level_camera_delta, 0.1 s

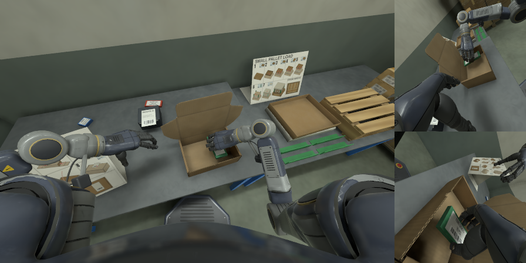R 98 573 288, -13 91 39, -95 -1 -30, 50, tips 16 17 124, 21 83 125, 4 80 125, -13 76 121, -28 77 110. L -204 445 187, 8 99 6, -82 10 -57, 96, tips 15 12 123, 21 -104 125, 4 -106 125, -13 -107 121, -28 -105 102. Base. Head 0 57. Camera 647, 0 84 54, 100 0 0

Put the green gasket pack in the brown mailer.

R499527499500500500485t503529493i499478496m501492498r500500500l500500500 L500500500t500500500i500498499m500500500r500500500l500500500 B500500500
